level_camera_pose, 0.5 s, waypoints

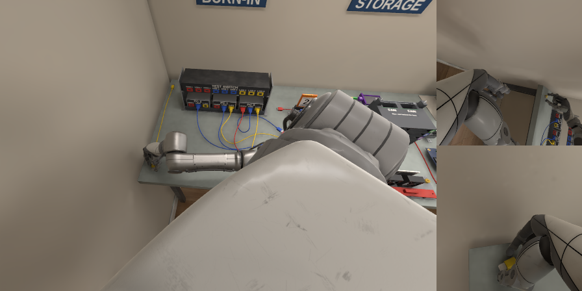R -290 726 340, -24 93 -29, -77 0 64, 17, tips 15 27 135, 17 74 136, 7 47 80, -11 44 71. L -268 700 -127, 40 -15 90, 56 -74 -38, 104, tips 9 10 133, 25 -112 135, 6 -113 135, -11 -113 131. Base. Head -47 59. Camera 751, 0 85 52, 100 0 0
R428682335476593471423500564017t500500500i500500500m500500500r500500500 L433675218540485590556426462104t500500500i500500500m500500500r500500500 B500500500 E500500

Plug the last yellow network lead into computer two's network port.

R428679343497595469400500510014t500504499i499498500
